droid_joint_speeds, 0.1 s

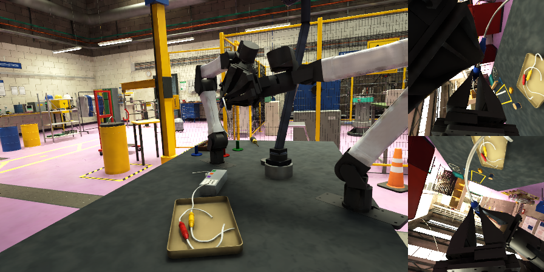R joints 81 -21 105 44 135 -5, 224 -33 1135, 78 45 -43, -63 60 -49, 13. L joints 71 -35 132 6 132 80, 247 3 1140, 87 -47 -17, 2 37 -93, 13. Camera 717 576 1159, -55 -82 -16, -82 57 -6

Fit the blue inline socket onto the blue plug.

[0.00, 0.01, 0.00, -0.03, 0.00, -0.04, 0.89, 0.01, 0.00, 0.00, 0.00, 0.07, 0.00, 0.90]
